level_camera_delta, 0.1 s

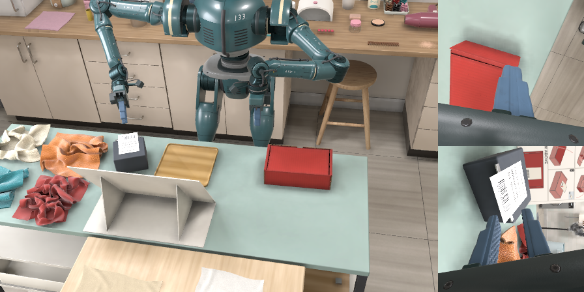R -446 1156 1499, 16 43 -89, 7 -90 -42, 27. L 70 1095 1362, -2 99 -16, 16 17 97, 0. Base. Camera 1273, -4 66 75, 100 6 0

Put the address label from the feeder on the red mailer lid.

R502513497488499498500 L500500500500500500501 B500500500
